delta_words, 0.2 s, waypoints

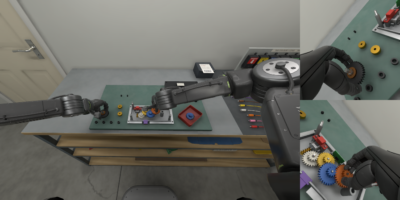R 30 489 368, 1 100 0, -18 0 98, 14, tips 12 23 104, 20 50 105, 5 51 105, -8 35 50, -18 34 46. L -246 498 344, 0 100 0, -18 0 -98, 51, tips 11 -8 104, 20 -71 105, 6 -72 105, -9 -36 47, -18 -35 43. Base. Head 0 49. Camera 559, 0 75 66, 100 0 0

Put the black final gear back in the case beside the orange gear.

R down 1 close 3t500501500i500499500m500498499r500500500l500500500 L right 0 tipaway 0 close 15t502489500i499507500m500505499r500501500l500500500 B500500500 E500500
